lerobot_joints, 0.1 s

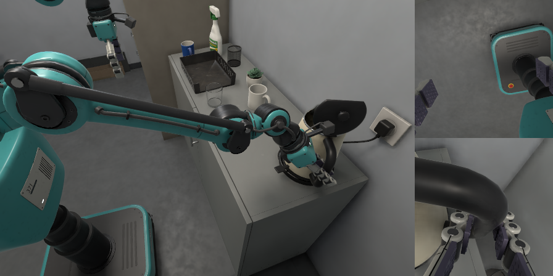R joints -1 77 119 -24 51 32, 924 -251 132, 63 -32 -71, -40 -91 5, 21. L joints 10 4 128 0 90 -10, 410 247 294, 0 0 -100, 0 -100 0, 116. Torso joints 252. Camera 546 -504 657, 13 68 -72, 97 -25 -6
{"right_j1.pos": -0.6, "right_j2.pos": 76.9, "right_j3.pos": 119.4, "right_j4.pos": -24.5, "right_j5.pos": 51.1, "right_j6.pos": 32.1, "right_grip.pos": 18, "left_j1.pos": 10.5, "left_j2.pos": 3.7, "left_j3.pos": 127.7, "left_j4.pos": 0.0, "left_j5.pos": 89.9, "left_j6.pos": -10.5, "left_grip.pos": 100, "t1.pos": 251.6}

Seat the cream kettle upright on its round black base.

{"right_j1.pos": -1.4, "right_j2.pos": 78.0, "right_j3.pos": 118.1, "right_j4.pos": -25.3, "right_j5.pos": 52.2, "right_j6.pos": 35.8, "right_grip.pos": 0, "left_j1.pos": 10.5, "left_j2.pos": 3.6, "left_j3.pos": 127.7, "left_j4.pos": 0.0, "left_j5.pos": 89.9, "left_j6.pos": -10.5, "left_grip.pos": 100, "t1.pos": 251.7}
